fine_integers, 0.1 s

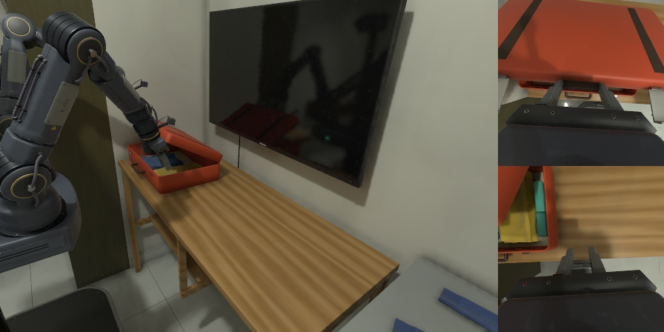R 469 -85 173, 37 1 -93, 2 -100 0, 29. L 508 242 256, 42 -1 -91, -2 -100 0, 70. Base. Camera 112 -996 581, 59 71 -39, 78 -62 6
46906,-8487,17324,-30800,-292,-5931,2941,50798,24205,25615,30641,-317,6725,6998,0,0,0

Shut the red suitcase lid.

46924,-8512,17316,-30803,-292,-5914,2941,49020,24038,22158,30797,-310,5860,6384,6,3,-2
